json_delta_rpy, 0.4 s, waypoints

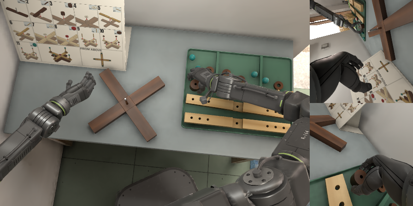R 449 -315 28, -1 17 -99, 100 9 0, 47, tips 13 9 104, 18 69 105, 3 69 105, -11 70 102, -23 72 91. L 578 63 175, 83 -21 -51, 26 97 2, 49, tips 13 -8 104, 18 -70 106, 3 -70 105, -10 -71 102, -23 -73 91. Base. Camera 186 -37 1130, 23 -10 -97, -40 -92 0

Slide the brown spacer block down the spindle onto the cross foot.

{"right": {"position": {"x": -0.1, "y": -0.5, "z": -2.5}, "rotation": {"roll": 0.1, "pitch": 0.1, "yaw": 0.0}, "grip": 0.51, "thumb": {"thumb_x": 0.0, "thumb_y": 4.5, "thumb_z": 0.0}, "index": {"index_x": 0.0, "index_y": -4.0, "index_z": 0.0}, "middle": {"middle_x": 0.0, "middle_y": -3.5, "middle_z": 0.0}, "ring": {"ring_x": 0.0, "ring_y": -4.0, "ring_z": 0.0}, "little": {"little_x": 0.0, "little_y": -5.0, "little_z": 0.0}}, "left": {"position": {"x": 0.1, "y": 0.3, "z": -0.1}, "rotation": {"roll": -0.1, "pitch": 0.0, "yaw": 0.0}, "thumb": {"thumb_x": 0.1, "thumb_y": 0.3, "thumb_z": 0.0}, "index": {"index_x": 0.0, "index_y": -0.2, "index_z": 0.0}, "middle": {"middle_x": 0.0, "middle_y": 0.2, "middle_z": 0.0}, "ring": {"ring_x": 0.0, "ring_y": 0.1, "ring_z": 0.0}}, "base": {"forward": 0.0, "left": -0.1, "turn_left": 0.0}}
